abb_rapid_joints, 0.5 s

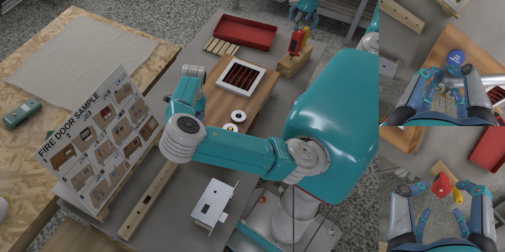R joints 97 102 -84 121 -69 89 -48, 349 -405 269, 0 1 -100, -5 -100 -1, 73, tips 0 -44 123, 43 0 123, 0 43 123, -44 0 123. L joints 106 64 -98 112 -72 69 60, 430 205 208, 3 -7 -100, 100 -6 3, 11, tips 0 18 122, 7 0 121, 0 -7 122, -19 0 122. Torso joints 441. Base. Camera -56 842 1229, 37 -47 -80, -79 -62 -1
T_ROB_R: MoveAbsJ [96.8,101.5,-83.7,121.4,-69.5,88.8,-48.0], vmax, fine, tool0;
T_ROB_R: g_MoveTo 73.3;
T_ROB_R: Set_thumb [0.0,-43.5,123.3];
T_ROB_R: Set_index [43.2,0.0,123.2];
T_ROB_R: Set_middle [0.0,43.2,123.1];
T_ROB_R: Set_ring [-43.6,0.0,123.4];
T_ROB_L: MoveAbsJ [106.0,64.2,-98.1,112.3,-72.2,69.0,60.4], vmax, fine, tool0;
T_ROB_L: g_MoveTo 11.2;
T_ROB_L: Set_thumb [0.0,17.6,121.9];
T_ROB_L: Set_index [6.6,0.0,121.3];
T_ROB_L: Set_middle [0.0,-7.0,121.7];
T_ROB_L: Set_ring [-18.7,0.0,121.7];
Set_torso [440.9];
Set_base [0.0,0.0,0.0];

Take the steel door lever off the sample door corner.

T_ROB_R: MoveAbsJ [96.9,101.5,-83.6,121.4,-69.4,88.9,-48.0], vmax, fine, tool0;
T_ROB_R: g_MoveTo 73.6;
T_ROB_R: Set_thumb [0.0,-43.7,123.4];
T_ROB_R: Set_index [43.5,0.0,123.2];
T_ROB_R: Set_middle [0.0,43.5,123.2];
T_ROB_R: Set_ring [-43.1,0.0,123.2];
T_ROB_L: MoveAbsJ [100.9,68.9,-97.4,103.9,-71.0,70.0,24.9], vmax, fine, tool0;
T_ROB_L: g_MoveTo 0.0;
T_ROB_L: Set_thumb [-1.0,-13.4,97.9];
T_ROB_L: Set_index [-27.4,3.0,88.3];
T_ROB_L: Set_middle [-3.0,29.0,85.7];
T_ROB_L: Set_ring [22.3,2.0,83.7];
